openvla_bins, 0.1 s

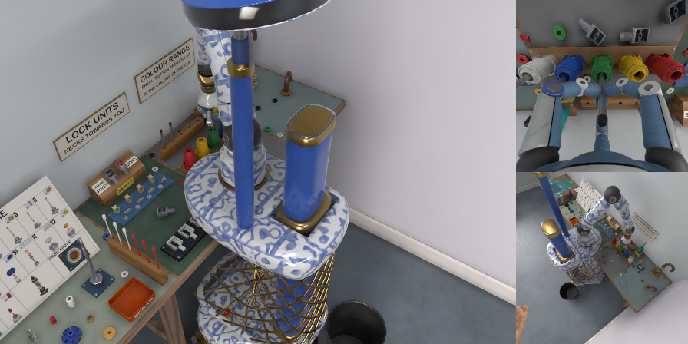R -172 -191 1912, 0 69 72, -91 30 -29, 4, tips 0 -10 131, 9 5 132, -8 4 132. Base. Camera 1376, 0 -69 -72

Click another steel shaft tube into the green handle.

128 129 129 128 128 128 5 128 128 128 128 128 128 128 128 128 128 128 128
